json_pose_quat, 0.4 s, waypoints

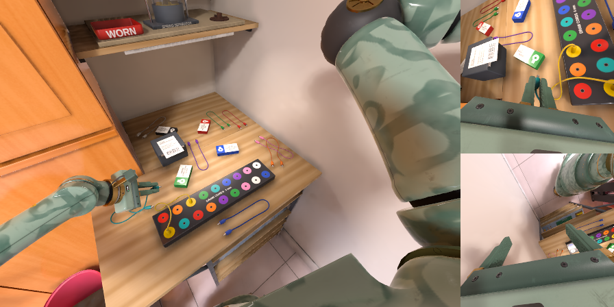R 141 -489 380, 0 0 -100, 0 100 0, 110. L 520 104 86, 36 -60 -71, -89 2 -46, 11. Base. Head -20 47. Camera 135 -27 591, 64 -24 -73, -34 -94 0
{"right": {"position": [0.141, -0.489, 0.380], "rotation": [0.000, 0.000, -1.000, 0.000], "gripper": 0.110}, "left": {"position": [0.520, 0.104, 0.086], "rotation": [0.062, 0.594, -0.710, 0.374], "gripper": 0.011}, "base": [0.000, 0.000, 0.000], "head": [-0.351, 0.816]}

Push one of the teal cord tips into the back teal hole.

{"left": {"position": [0.510, 0.058, 0.103], "rotation": [-0.047, 0.421, -0.845, 0.326], "gripper": 0.000}}
